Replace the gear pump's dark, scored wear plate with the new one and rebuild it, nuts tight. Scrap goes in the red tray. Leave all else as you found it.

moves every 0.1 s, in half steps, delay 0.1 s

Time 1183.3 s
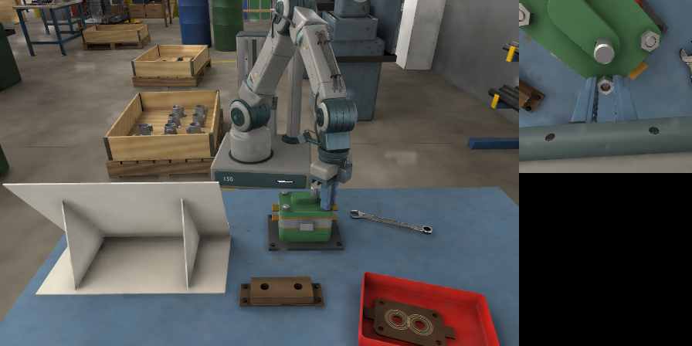C530 R539629436500600500567501574021e523531514

hold
hold
R500500500500492500500
R499500501500450500500
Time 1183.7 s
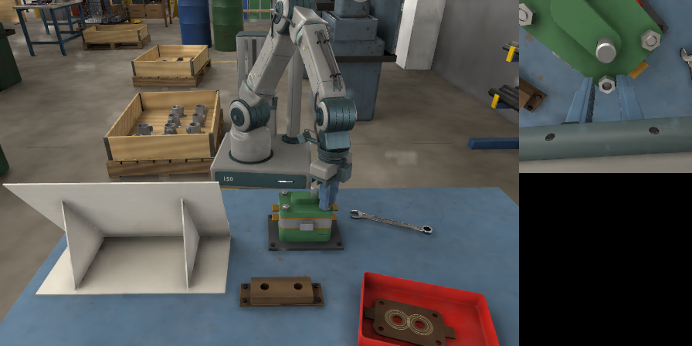C530 R539629436500600500567501575024e523531513

R499500501500406500500
R500500500500384500500
R500500500500380500500
R500500500500378500500
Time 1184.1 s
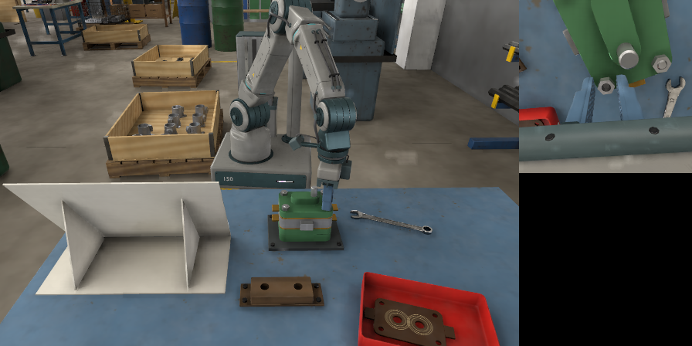C530 R539629436499600500507500600024e518530512

R500500500500378500500
R500500500500380500500
R500500500500380500500
R500500500500378500500
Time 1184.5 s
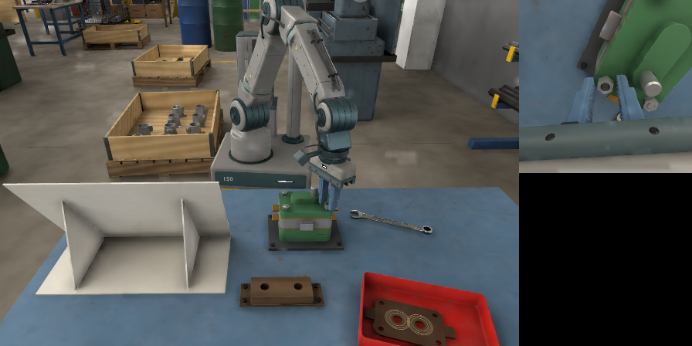C530 R539629436499600500428500570024e513529510

R500500500501378501500
R500500500501380501500
R500500500500380500500
R499500501500378500500
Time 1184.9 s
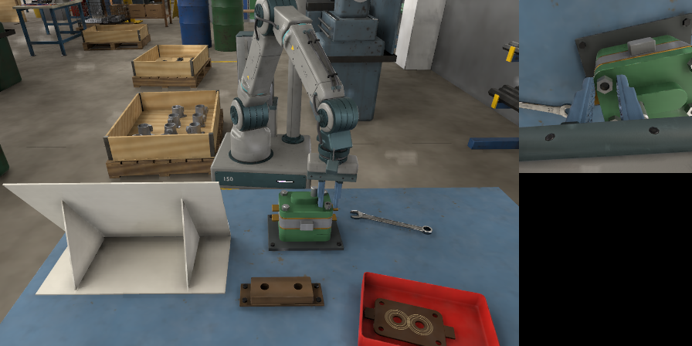C530 R539629436499600500401499490024e509530508

R499500501500378500500
R500500500500380500500
R500502500500380500500
R500500500501378501500
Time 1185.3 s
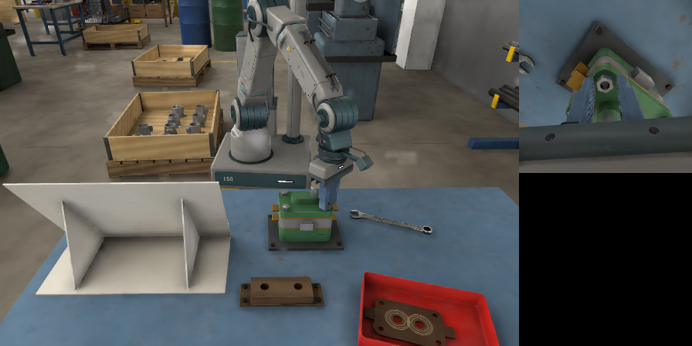C530 R539629436499600499444499417024e504530506

R500500500501378501500
R500500500501380499500
R500500500501380499500
R500500500500378500500
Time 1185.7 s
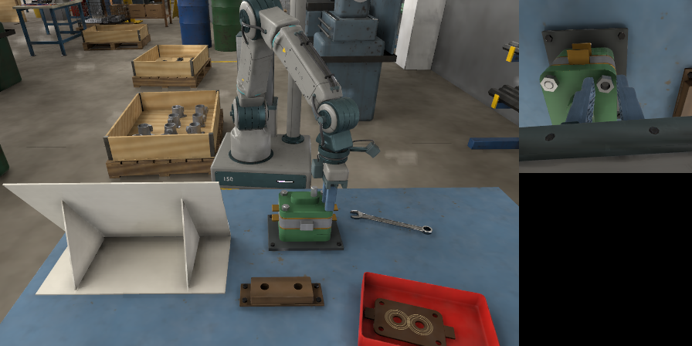C530 R539629436499600500537500407024e499531503

R500500500500378500500
R499500501500380500500e481504491
R500500500500388500476
R500500500500428500500
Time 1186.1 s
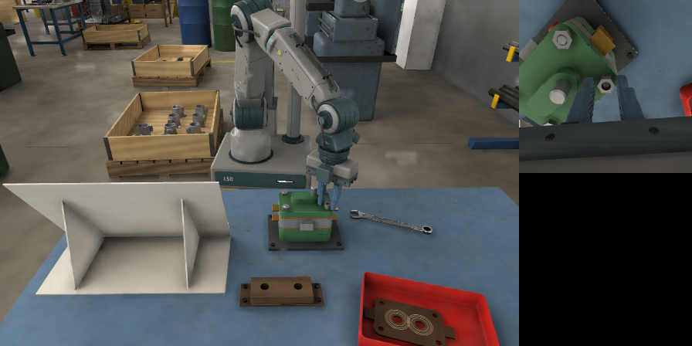C530 R540629436499600499595501467017e495532501

R497500500500472500500
hold
R497500500500508500500
R497500500500548500500
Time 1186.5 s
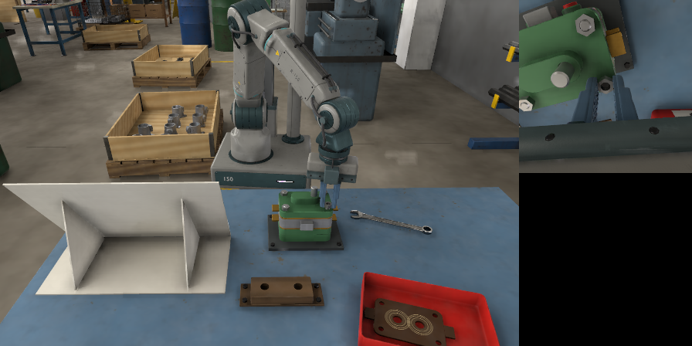C530 R540629436499600499598501479016e494532501

R497500500500594500500
R497500500500618500500
R497500500500622500500
R497500500500624500500
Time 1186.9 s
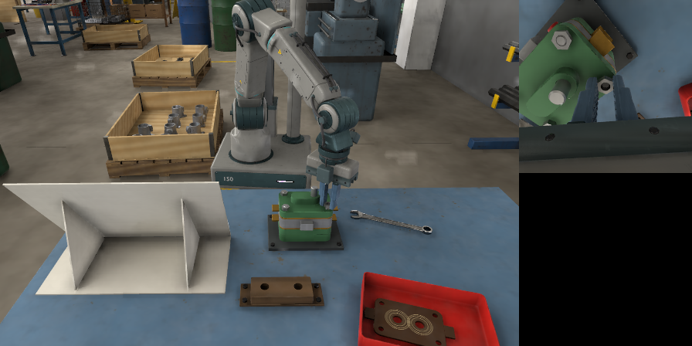C530 R540629436499600499566500425016e499531503

R497500500500624500500
R497500500500624500500
R497500500500622500500
R497500500500624500500
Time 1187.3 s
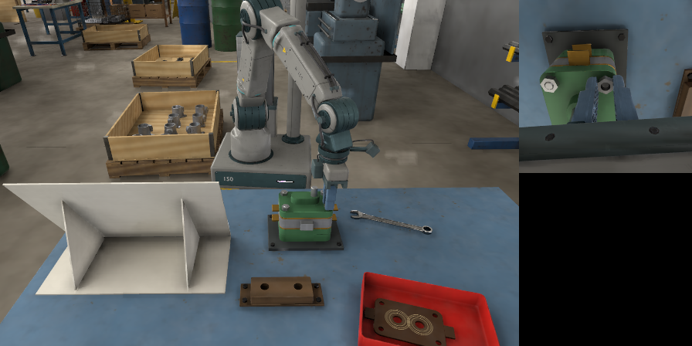C530 R540629436500600500484499401016e503530505

R497500500501624501500
R497500500501624501500
R497500500500622500500
R497500500499624501500
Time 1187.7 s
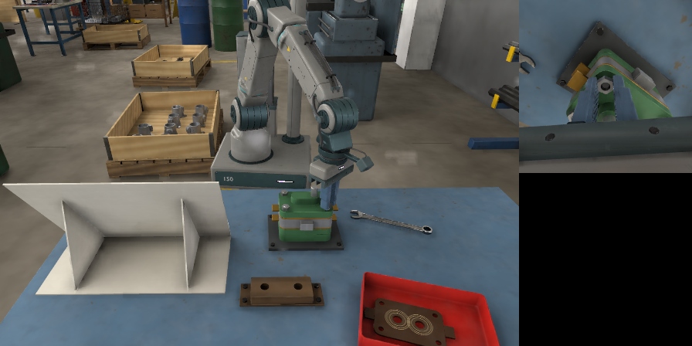C530 R540629436500600500409499458016e508530507

R497500500500624500500
R497500500500622500500
R497500500500622500500
R497500500500622500500
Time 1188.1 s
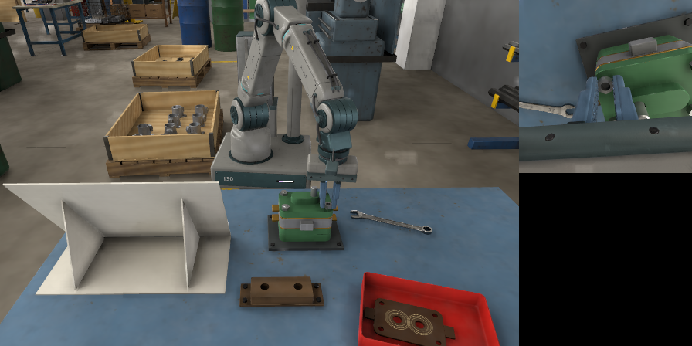C530 R540630436500600500410500543016e512530509

R497500500500622500500
R499500499500622500500
R499500499500622500500
R499500499500622500500
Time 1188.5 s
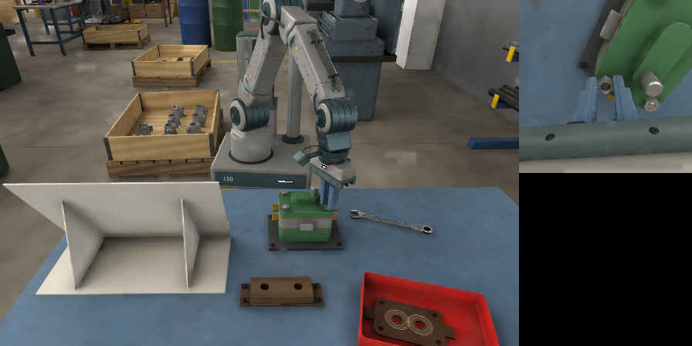C530 R540630436500600500475500597016e517530511

R499500499500622500500
R499500499500622500500
R497500497500614500500
R497500497499572501500
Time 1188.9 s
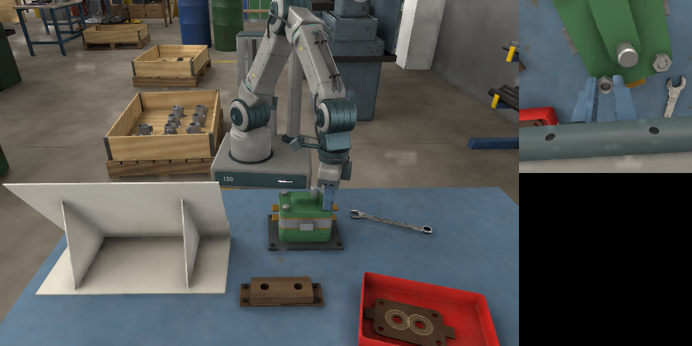C530 R540630436500600500557500582016e522531513

R497500497499528501500
hold
R497500497500500500500
hold
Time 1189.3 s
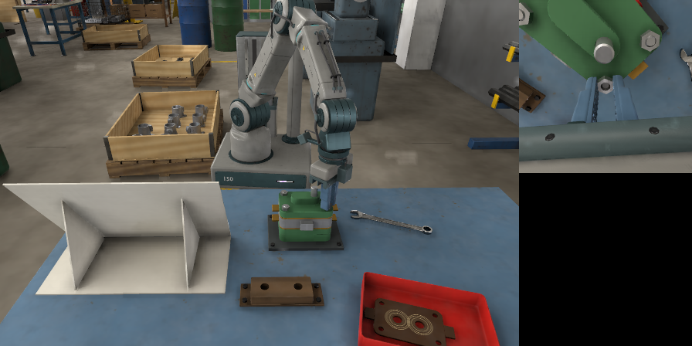C530 R540630436500600500567501574016e523531513

R497500497500500500510
R499500499500500500508
R500500500500490500500
R501500501500450500500
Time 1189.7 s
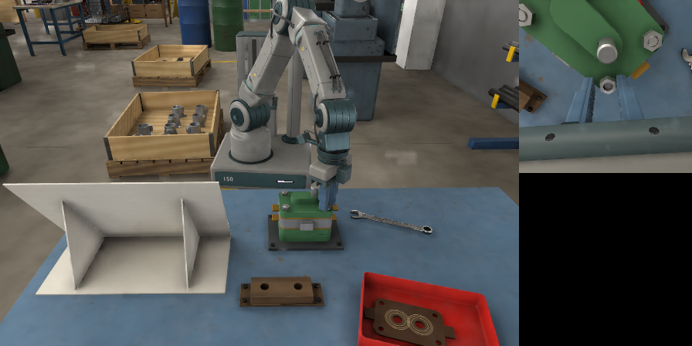C530 R539630436499600500563501578024e522531513

R500500500500406500500
R500500500500384500500
R500500500500380500500
R500500500500378500500
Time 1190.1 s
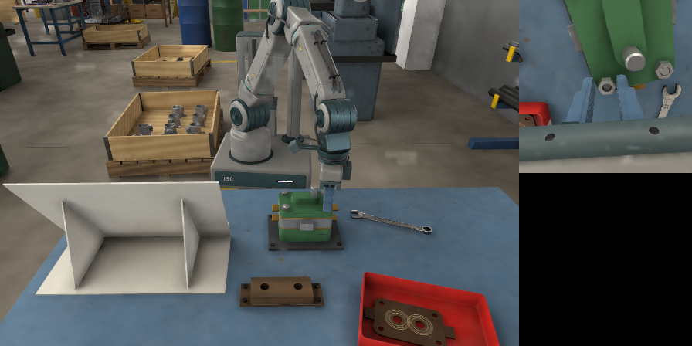C530 R539630436499600500486500599024e518530511

R500498500500378500500
R500498500500380500500e484498494
R499500501500380500500
R499502501500378500500
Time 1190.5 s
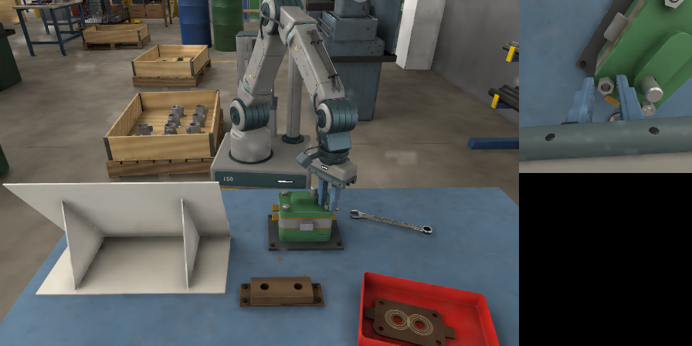C530 R539630436499600499415500553024e514530510

R500500500500378500500
R500500500501380501500
R500500500501380501500
R500500500500378500500
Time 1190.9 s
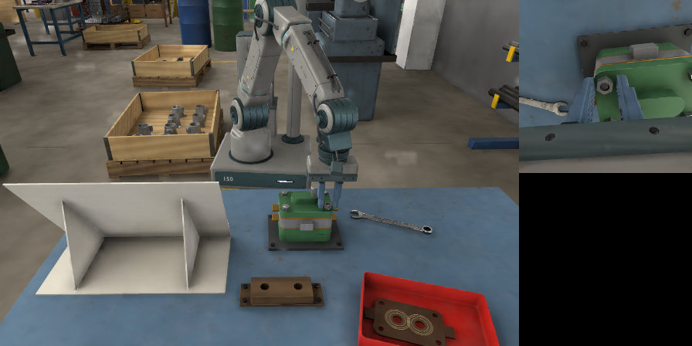C530 R539630436499600500405499469024e509530507

R500500500500378500500
R499500501500378500500
R500500500501380501500
R500500500501380501500
